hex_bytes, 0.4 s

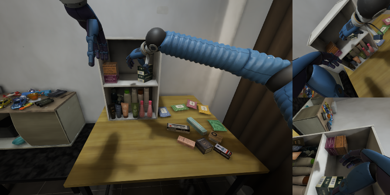R -37 148 650, 9 78 62, -89 -21 40, 101, tips 15 -15 143, 23 101 143, 6 100 143, -11 101 138. L -164 57 393, 0 100 0, 7 0 -100, 116, tips 15 27 139, 23 -111 142, 6 -111 142, -10 -112 137. Camera 574, 0 46 89, 100 -1 0

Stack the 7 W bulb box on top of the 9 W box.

99A6D067F80180080111C8008008008008008008008008008008008008047F8802800800801000800800800800800800800800800800800800
